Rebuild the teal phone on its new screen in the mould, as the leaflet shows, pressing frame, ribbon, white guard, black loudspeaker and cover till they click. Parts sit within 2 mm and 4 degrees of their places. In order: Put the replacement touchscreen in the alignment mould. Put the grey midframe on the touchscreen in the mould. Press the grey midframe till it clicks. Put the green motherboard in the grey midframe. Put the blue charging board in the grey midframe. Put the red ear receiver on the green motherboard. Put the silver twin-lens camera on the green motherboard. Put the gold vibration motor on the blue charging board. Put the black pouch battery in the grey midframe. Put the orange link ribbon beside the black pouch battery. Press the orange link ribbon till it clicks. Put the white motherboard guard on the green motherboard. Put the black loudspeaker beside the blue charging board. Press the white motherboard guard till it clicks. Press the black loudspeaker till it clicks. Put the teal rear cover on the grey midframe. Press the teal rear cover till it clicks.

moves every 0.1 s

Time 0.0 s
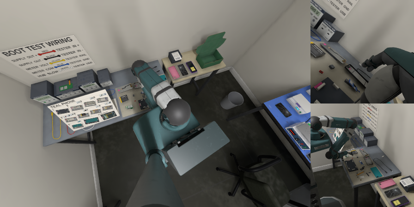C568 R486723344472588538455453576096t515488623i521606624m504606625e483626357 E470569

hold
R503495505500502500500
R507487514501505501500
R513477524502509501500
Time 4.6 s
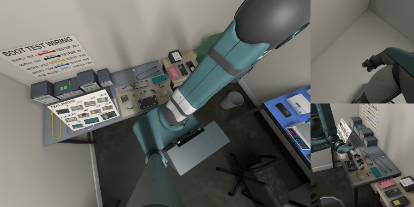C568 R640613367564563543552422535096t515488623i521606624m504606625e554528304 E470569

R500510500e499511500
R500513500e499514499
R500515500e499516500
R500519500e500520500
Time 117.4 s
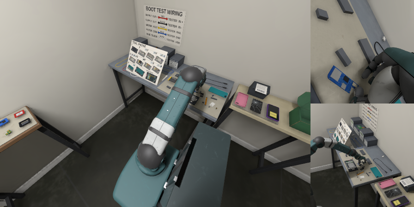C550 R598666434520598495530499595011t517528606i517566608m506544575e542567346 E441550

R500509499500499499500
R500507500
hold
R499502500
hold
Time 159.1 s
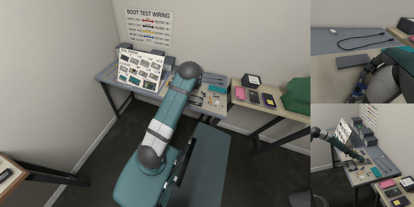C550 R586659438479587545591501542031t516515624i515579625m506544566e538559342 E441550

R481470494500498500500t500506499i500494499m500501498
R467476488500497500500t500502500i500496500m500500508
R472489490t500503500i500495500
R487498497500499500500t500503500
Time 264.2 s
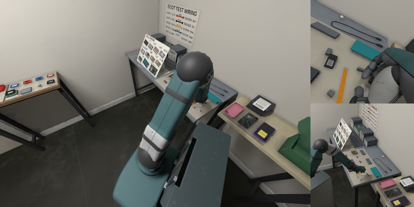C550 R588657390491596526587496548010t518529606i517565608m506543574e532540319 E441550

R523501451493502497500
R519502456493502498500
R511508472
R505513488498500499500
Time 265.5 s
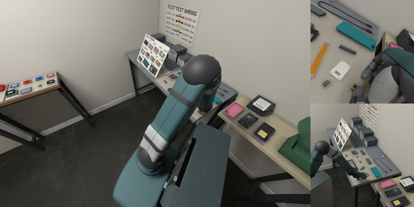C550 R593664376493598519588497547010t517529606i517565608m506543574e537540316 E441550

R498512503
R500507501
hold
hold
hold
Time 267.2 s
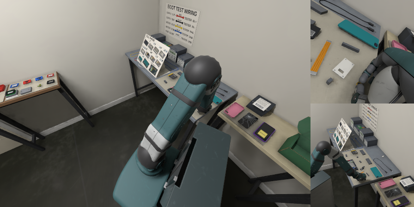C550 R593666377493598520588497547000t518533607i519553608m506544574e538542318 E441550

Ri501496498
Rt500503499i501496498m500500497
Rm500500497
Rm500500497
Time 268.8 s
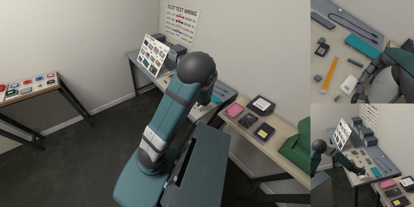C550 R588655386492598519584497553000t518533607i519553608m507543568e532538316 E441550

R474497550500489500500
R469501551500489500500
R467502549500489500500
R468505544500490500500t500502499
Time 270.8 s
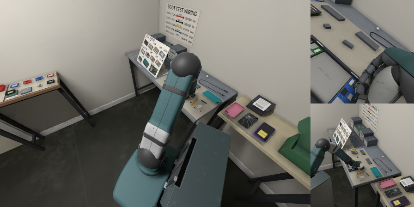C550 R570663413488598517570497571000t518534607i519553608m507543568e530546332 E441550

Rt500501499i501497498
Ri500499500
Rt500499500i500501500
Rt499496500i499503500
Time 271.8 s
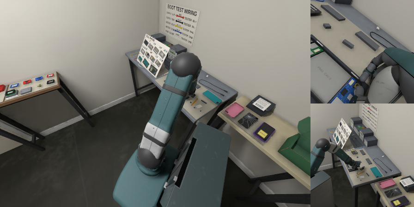C550 R570663413488598517570497571006t518530606i519557608m507543568e530546332 E441550

R500493500t499493501i499508500m500500503
R501486499t499493501m500500505
R505483497500500499500t500498500
R509484495t500504500m500500503
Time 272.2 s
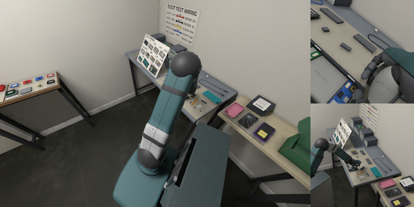C550 R571658413488598517570496571015t517524607i518564608m507543572e529544329 E441550

R507490497
R503496499499500500500m500500501
hold
R500500500500500500500
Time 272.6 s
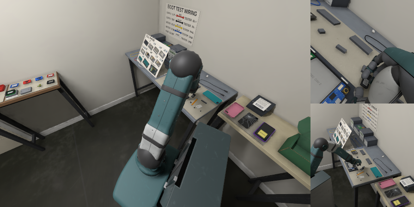C550 R572656412489598516571497571011t517528607i518565608m507543574e529543328 E441550

hold
Rt501498503i499504505
Rt501487513i497516514
Rt501475517i497531516
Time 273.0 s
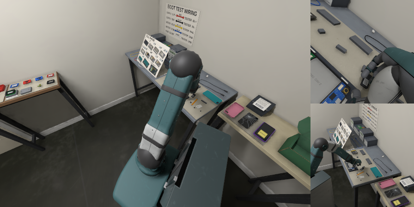C550 R572656412489598516571496571024t518521616i515576619m507543574e529543328 E441550

Rt501467513i499534509
Rt498473504
Rt497485499i501509498
Rt497493498
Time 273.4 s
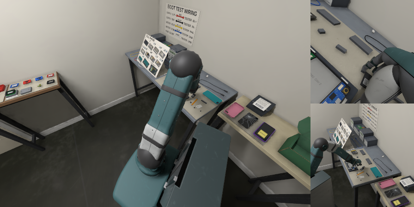C550 R572656412489598516571496571068t516490624i515603624m507543574e529543328 E441550

hold
Ri500503499
Rt500507501i500496500
R499495506501501501500t500510501i500496500
R499489515502501502500
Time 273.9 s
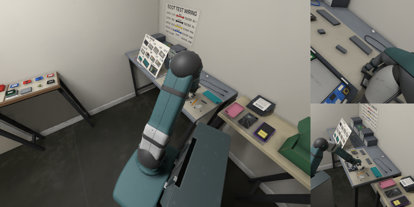C550 R572655413488598517571496570060t516494624i515596627m507543574e528543328 E441550

R497491531504501503500t500505500i500501499
R494497547506502504500i500503498
R490500555506503505500i500504498
R488500556507503506500t500504501i500505499
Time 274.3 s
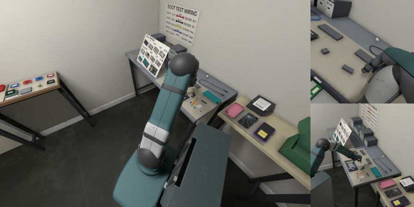C550 R569653430483596523573496568054t516499624i515593627m507543574e529549335 E441550

R486500555507503506500t500514501i500495501m500500498
R484501555507502506500t500499500i500504498m500500501
R482501555507502506500i500503498
R480501554507502506500
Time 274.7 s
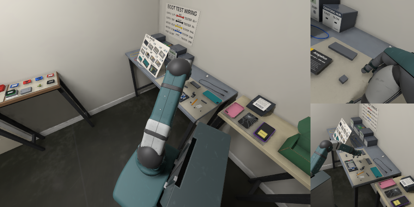C550 R562653454476591532576497565051t516502625i515593627m507543574e528560347 E441550

R477501553507502506500
R476501552507502507500
R476502549506502506500i500506498
R477503543505501506500t500514501i500496501m500500498
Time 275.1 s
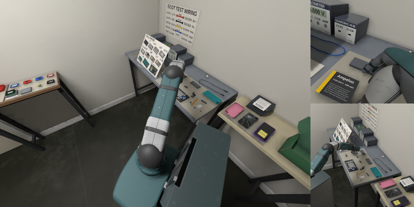C550 R552653477468586540578500563054t516499624i515593627m507543575e525574358 E441550

R485508527504501504500t501528499i501480501m500500497
R494513511t502538496i502467500m500500497
R499510502t499488499i499513497m500500501
Rt499476501i499521497
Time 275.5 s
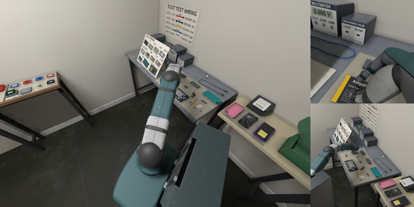C550 R548657484465583543579501562014t516527624i517568629m507543572e524582362 E441550

Rt499495501i499503497
R500499500t500500499i500500497
Rt500492499i500510497
hold
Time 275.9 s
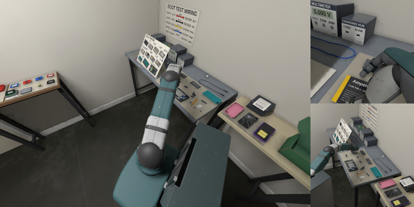C550 R548657484466583543579500562038t515510625i515583626m507543574e524582362 E441550

hold
hold
hold
hold
hold
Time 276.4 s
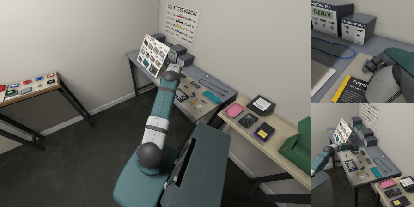C550 R548657484466583543579500562055t515499624i515594626m507543574e524582362 E441550

R500507500
R500514500
R499515500
R499511500
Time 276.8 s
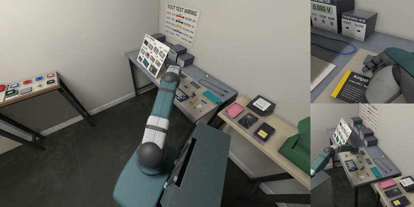C550 R548662484465583543579500562055t515499624i515594626m507543574e524585363 E441550

R500506500
hold
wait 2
Rt500505500i500496500
hold
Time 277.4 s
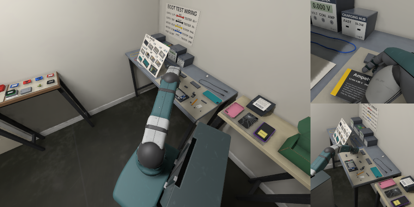C550 R548663484466583543579500562051t515501624i515592626m507543574e524586363 E441550

Rt500505500i500496500
Rt500505500i500496500
Rt500505500i500496500
Rt500504500i500496500
Rt500504500i500496500
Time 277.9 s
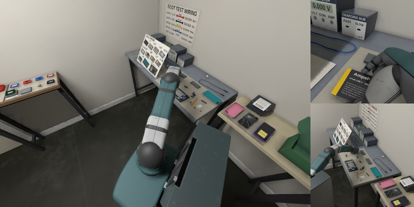C550 R548663484466583543579500562042t515508624i515586625m507543574e524586363 E441550

Rt500499500i500501500
Rt500503500i500497500
Rt500507500i500493500m500500497
Rt500509500i500490500
Rt500510500m500500497
Ri501491500m500500497
Rm500500497
Rm500500497
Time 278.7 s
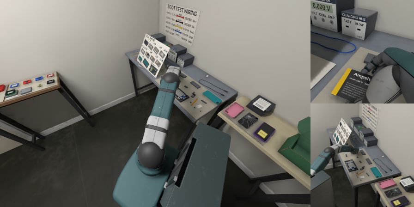C550 R548663484466583543579500562041t515509625i515585626m507543568e524586363 E441550

R500499499m500500497
R500493500
R500485498m500500497
R501476489499499499500
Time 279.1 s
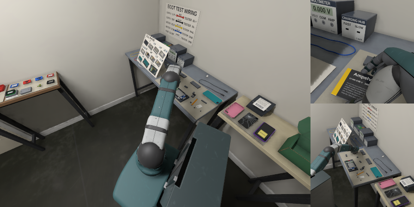C550 R548659483466583543578500562041t515509625i515585626m507544565e524584362 E441550

R503472477498499498500
R504479459497499497500t501509500m500501498
R504489444495498496500
R503495437494497495500
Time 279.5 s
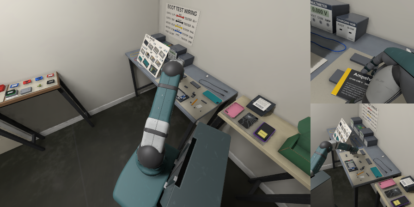C550 R550652464469587539577499564041t515509625i516585626m507544563e524565353 E441550

R502496436494497495500
R500496437494498496500
R499496437494498496500
R498496437493497496500
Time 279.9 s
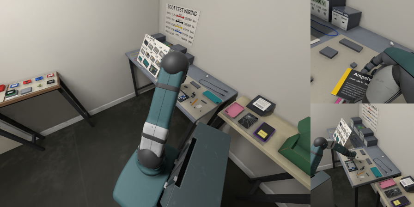C550 R551650436474591531575498566041t515509625i516585626m507545563e522548338 E441550

R497496440493497496500
R496497452495498497500
R497499467496499498500
R499500483
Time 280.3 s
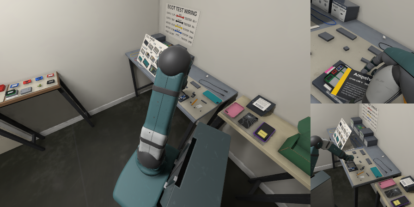C550 R550649418477594526573499568041t515509625i516585626m507545563e520539326 E441550

hold
Rt502509499
R500500500499500500500
hold
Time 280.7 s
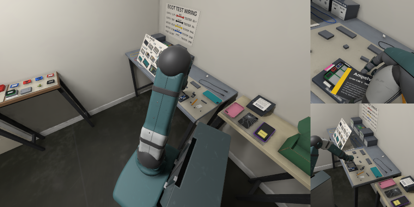C550 R550649417477594524573500568041t516509624i516585626m507545563e519539325 E441550

hold
B501500499
B510500491
B524500477
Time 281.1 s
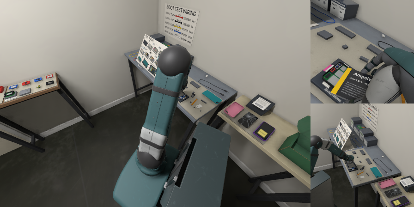C550 R549649418477594525573500568041t516509624i516585626m507545563e519539325 E441550

B536499465
B537499463
R501500500 B527499473
hold
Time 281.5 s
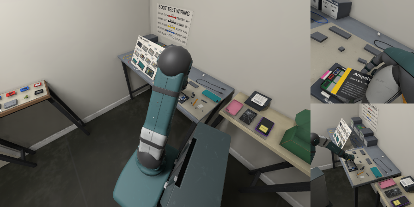C550 R550650417477594524573500568041t516509624i516585626m507545563e520539324 E441550

Rt499509500
hold
hold
R498500501
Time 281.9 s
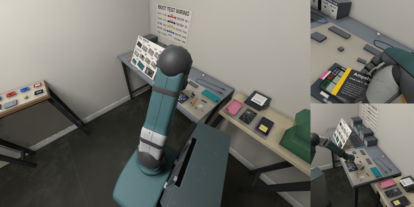C550 R550650418477594524573500568041t515509624i516585626m507545563e520539325 E441550

hold
hold
R507507500500502501500
R514515500500504502500
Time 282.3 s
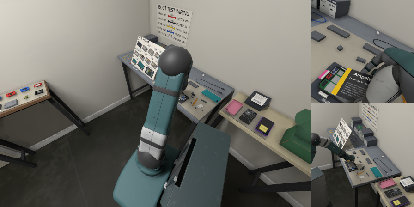C550 R552652418477594525574501567041t515509624i516585626m507545563e520540326 E441550

R512517500500504502500
R505514499
R501507499
hold
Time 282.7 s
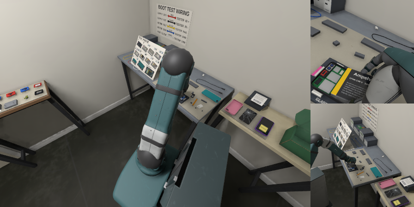C550 R554656418476594525576502565041t515509624i516585626m507545563e523542330 E441550

R501500500
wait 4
R501499499
hold
hold
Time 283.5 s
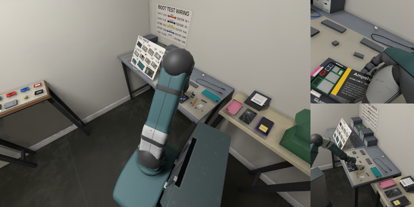C550 R554656418476594525576502565041t515509624i516585626m507545563e523542329 E441550

hold
R500504500
R499508500501501501500
R499507500
